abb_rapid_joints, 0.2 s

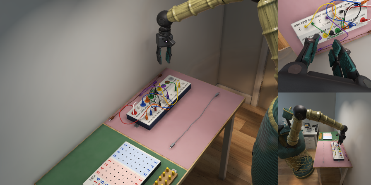R joints 154 20 0 93 -12 -60 48, 757 -373 255, 2 13 -99, 78 62 10, 36. Torso joints 521. Base. Camera 189 974 1270, 37 -67 -65, -90 -42 -9
MoveAbsJ [153.9,19.9,-0.1,93.3,-11.6,-59.8,47.9], vmax, fine, tool0;
g_MoveTo 35.9;
Set_torso [520.6];
Set_base [0.0,0.0,0.0];

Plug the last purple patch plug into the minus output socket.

MoveAbsJ [150.4,13.3,-5.6,89.8,-6.1,-54.6,66.3], vmax, fine, tool0;
